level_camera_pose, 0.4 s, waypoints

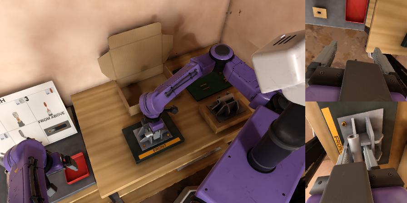R -26 779 437, 0 100 0, -43 0 90, 38. L -350 696 238, -1 99 14, 92 -5 38, 94. Base. Camera 860, -3 79 61, 100 4 0
R494695359500600500457500590038 L412674309499599514592495538094 B500500500

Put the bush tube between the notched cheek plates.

R494692359
